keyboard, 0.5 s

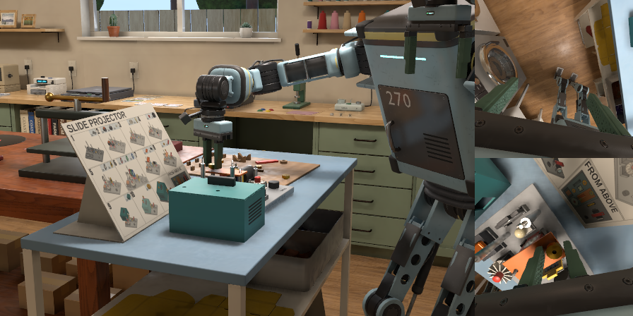R -68 372 1608, 0 100 0, -68 0 73, 32. L 382 84 1167, 0 100 0, -56 0 83, 110. Base. Camera 1282, 0 22 98, 100 0 0

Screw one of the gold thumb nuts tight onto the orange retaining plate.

R> e2 x32
